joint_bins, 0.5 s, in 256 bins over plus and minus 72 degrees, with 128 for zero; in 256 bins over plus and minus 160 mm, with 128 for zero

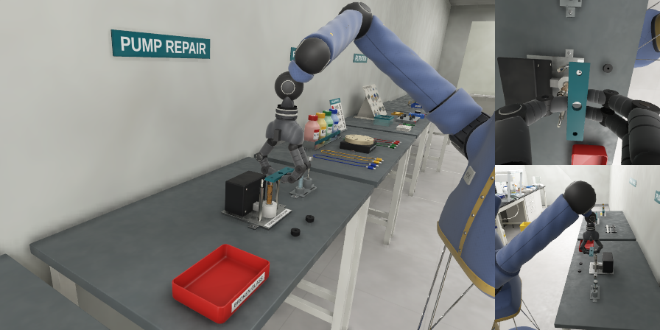R joints 131 14 -115 106 -66 33 23, 688 42 953, 2 -1 -100, -92 39 -2, 22, tips 0 -24 158, 15 21 160, -15 21 160. Torso joints 464. Camera 623 958 1289, 17 -94 -31, -98 -19 4

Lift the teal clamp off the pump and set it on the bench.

119 125 131 143 135 114 147 12 128 128 128 128 128 128 128 128 128 129
